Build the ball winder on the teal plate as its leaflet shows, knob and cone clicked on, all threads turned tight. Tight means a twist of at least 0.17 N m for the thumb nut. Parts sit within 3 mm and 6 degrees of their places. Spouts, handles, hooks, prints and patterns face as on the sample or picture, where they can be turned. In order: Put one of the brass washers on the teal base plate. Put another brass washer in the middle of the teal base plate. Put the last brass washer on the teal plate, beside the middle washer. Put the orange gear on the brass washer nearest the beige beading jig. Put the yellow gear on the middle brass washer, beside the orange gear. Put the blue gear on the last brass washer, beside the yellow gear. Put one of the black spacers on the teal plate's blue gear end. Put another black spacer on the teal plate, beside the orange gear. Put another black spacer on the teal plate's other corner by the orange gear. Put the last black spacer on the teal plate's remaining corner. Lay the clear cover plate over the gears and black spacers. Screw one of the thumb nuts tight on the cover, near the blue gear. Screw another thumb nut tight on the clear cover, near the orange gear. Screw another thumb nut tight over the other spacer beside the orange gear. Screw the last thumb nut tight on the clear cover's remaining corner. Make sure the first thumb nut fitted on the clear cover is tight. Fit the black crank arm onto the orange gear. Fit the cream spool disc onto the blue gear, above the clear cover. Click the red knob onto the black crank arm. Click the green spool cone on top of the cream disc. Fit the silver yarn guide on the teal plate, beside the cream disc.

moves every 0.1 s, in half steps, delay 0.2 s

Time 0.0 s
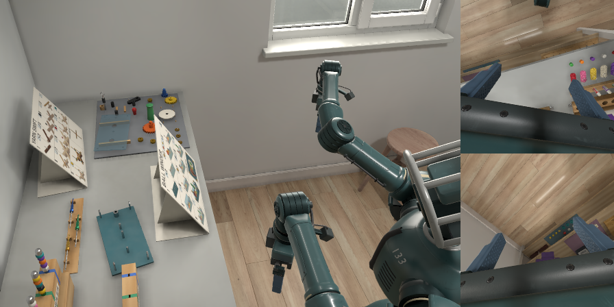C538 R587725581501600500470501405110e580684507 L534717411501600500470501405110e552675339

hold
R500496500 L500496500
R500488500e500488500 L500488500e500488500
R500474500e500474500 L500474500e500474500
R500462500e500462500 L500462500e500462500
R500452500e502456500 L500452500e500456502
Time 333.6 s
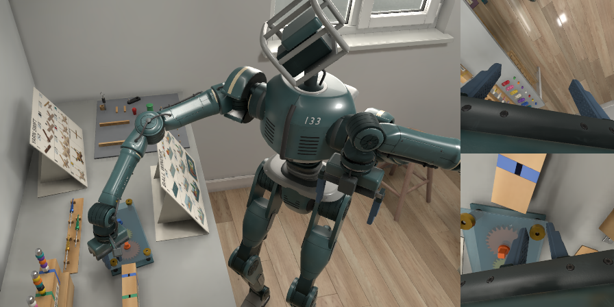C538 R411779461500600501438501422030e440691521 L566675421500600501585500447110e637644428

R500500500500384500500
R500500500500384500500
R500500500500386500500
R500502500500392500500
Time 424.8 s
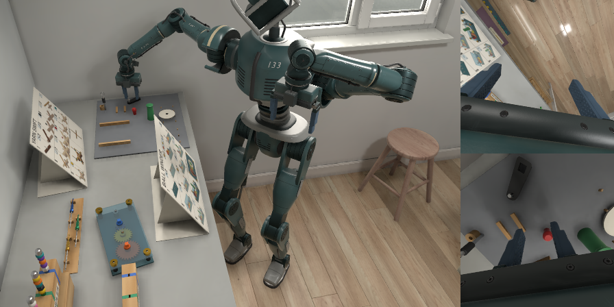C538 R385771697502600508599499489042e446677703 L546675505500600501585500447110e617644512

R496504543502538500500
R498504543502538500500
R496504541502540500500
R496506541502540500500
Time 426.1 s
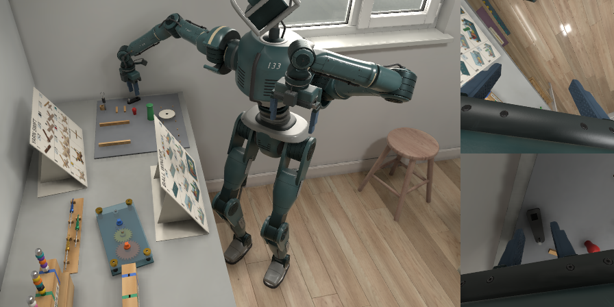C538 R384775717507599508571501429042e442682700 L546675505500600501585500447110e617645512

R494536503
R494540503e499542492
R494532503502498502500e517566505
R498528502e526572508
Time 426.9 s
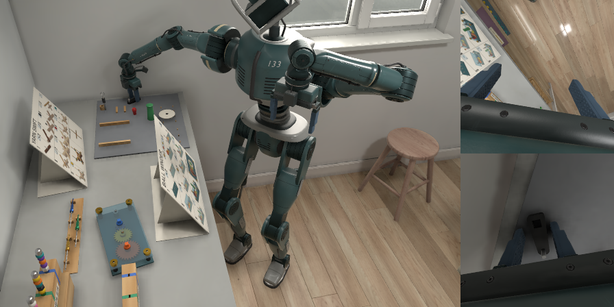C538 R383787718506600507571501430042e443695698 L546675505500600501585500447110e617644511

R500500500500500500460
R498500500500500500461
hold
hold
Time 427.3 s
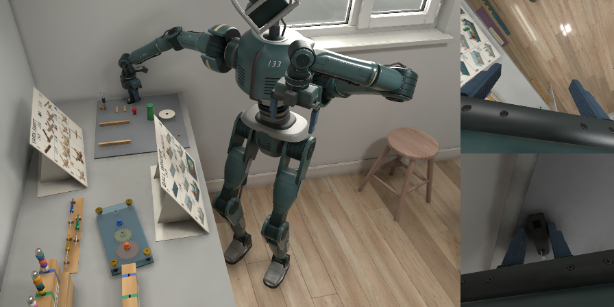C538 R383787718506600508571501430031e443695698 L546675505500600501585500447110e617644511

hold
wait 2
R499480496
R499460494
R500448486
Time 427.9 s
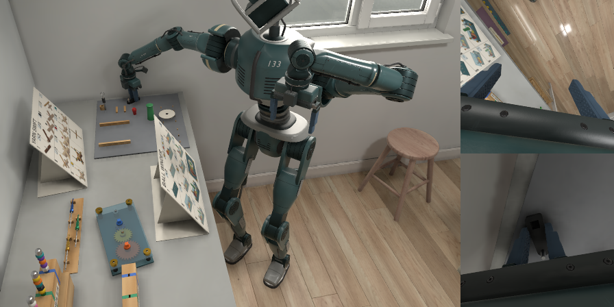C538 R383786718506600508571501430025e443696698 L546675505500600501585500447110e617644511

R501450478
R500458472
R498468474
R498482484
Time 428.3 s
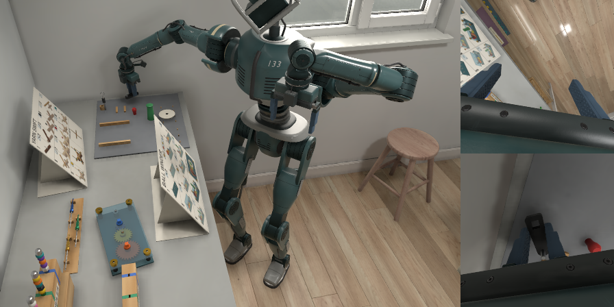C538 R383776714506600508571501430025e445689701 L546675505500600501585500447110e617644511

hold
hold
hold
hold
hold
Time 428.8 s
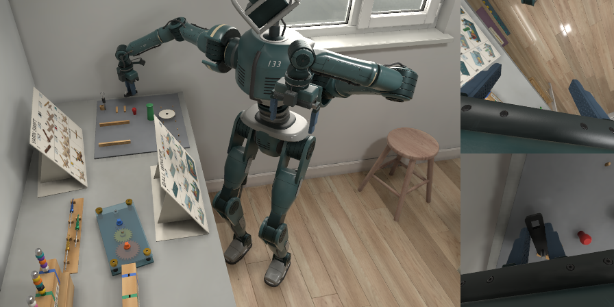C538 R382773712506600508571501430025e446686702 L546675505500600501585500447110e617644511

B503503500
B508508500
B514515500
B520521500
B525526501
B529530501
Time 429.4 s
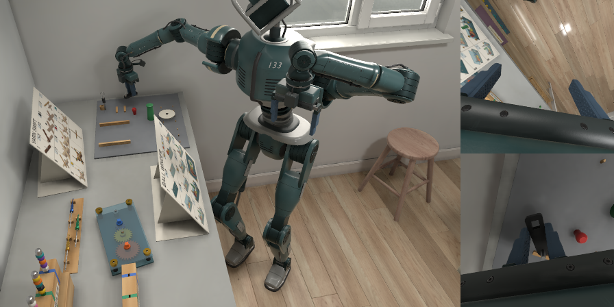C538 R383773708506600507571501430025e447687698 L547675501500600500585500447110e618644507

B532533501
B534535500
B536537500
B536537501
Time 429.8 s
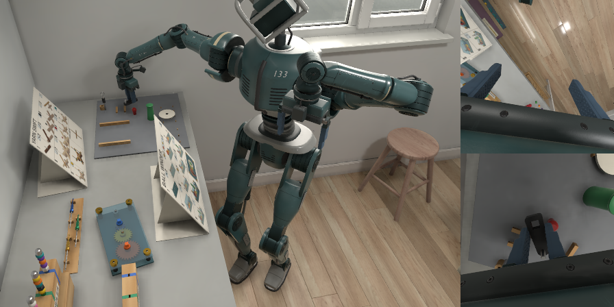C538 R386773691506600507571501430025e450687681 L550675484500600500585500447110e621644491

B535536501
B532534501
B530531500
B526527500
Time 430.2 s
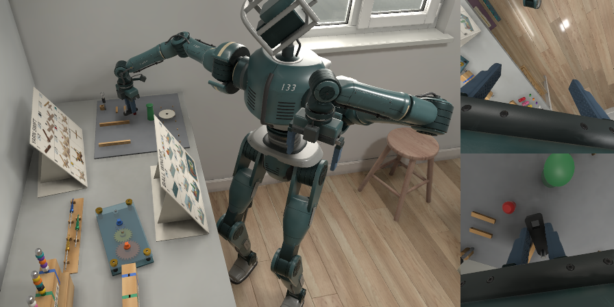C538 R390773669506600508572501430025e454687660 L555676463500600501585500447110e626644470

B521522500
B516517501
B511511500
hold
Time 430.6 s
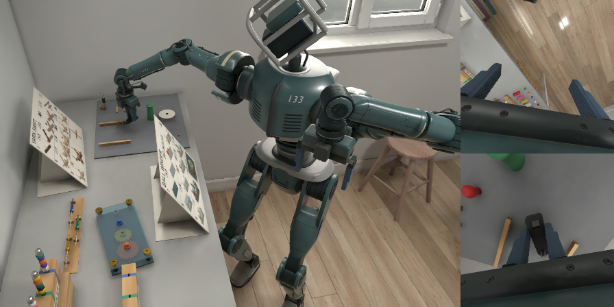C538 R393773653506600508572501430025e458687644 L558676447500600501585500447110e629644454

hold
hold
hold
hold
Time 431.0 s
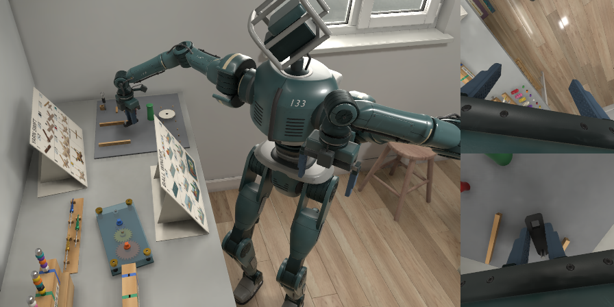C538 R394773649506600508572501430025e458687640 L559676443500600501585500447110e630644450

hold
hold
R500488476500488500500
R501478449500474500500
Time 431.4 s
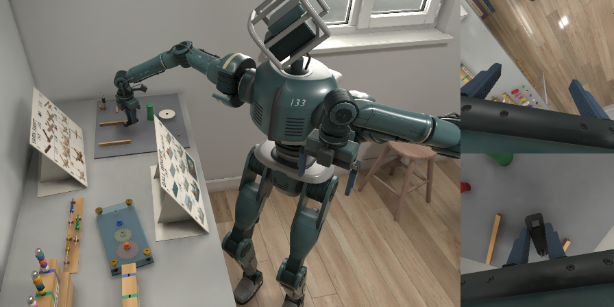C538 R394773650506600508572501430025e458687640 L559675444500600501585500447110e630644451

R500480429500464500500
R498488421500462500500
R498494415500462500500e493496495
R499496413500462500500
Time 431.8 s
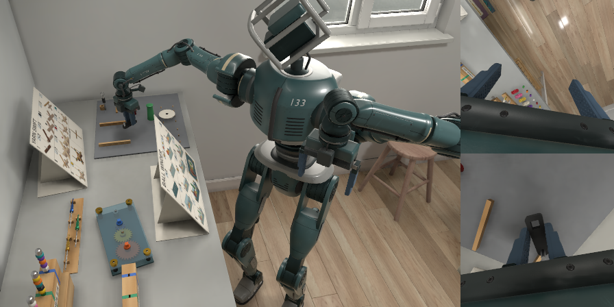C538 R394770641505600508582501442025e459684641 L559675443500600501585500447110e630644451

R499498413500462500500
R501498415500462500500
R501500415498460498500
R503500415498460498500
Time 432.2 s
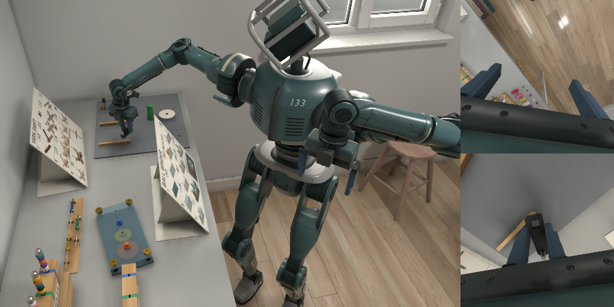C538 R393769623502600510594501467025e456683639 L559675444500600501585500447110e630644451

R507500414500462500500e477504479
R509498414500462500500
R509498414500462500500
R512500415500462500500
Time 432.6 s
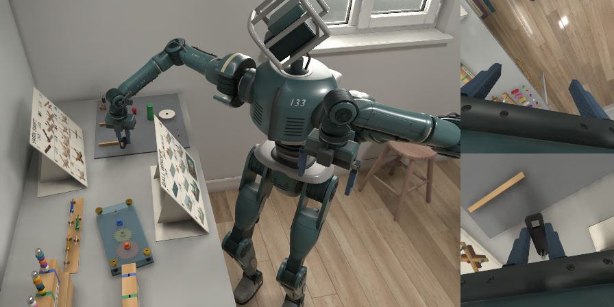C538 R394769605500600510600500495025e451682635 L559675444500600501585500447110e630644451

R514498415500462500500
R514498415498462500500
R516498415498460500500
R518500414500462500500
